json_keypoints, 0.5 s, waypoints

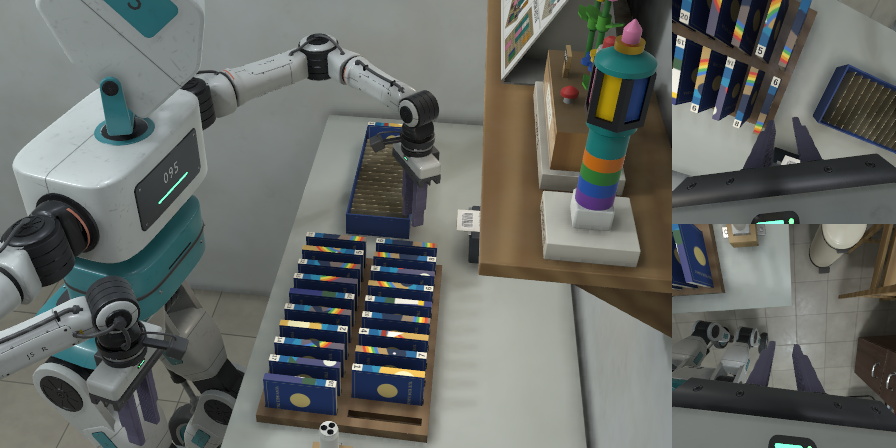R 269 -350 181, 0 0 -100, 0 -100 0, 32. L 491 357 141, 0 0 -100, -68 73 0, 32. Base. Camera 841 -971 1191, -29 73 -62, 93 36 -1
{"right": {"points": [269.4, -349.5, 301.0, 269.5, -323.7, 181.0, 269.4, -375.7, 181.1]}, "left": {"points": [490.7, 356.4, 260.5, 473.0, 376.1, 140.6, 508.4, 337.8, 140.4]}, "base": [0.0, 0.0, 0.000]}

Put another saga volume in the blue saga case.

{"right": {"points": [269.5, -349.7, 300.9, 269.5, -323.7, 180.9, 269.5, -375.8, 181.0]}, "left": {"points": [533.3, 276.8, 240.3, 528.5, 302.1, 120.3, 539.2, 251.0, 120.4]}}
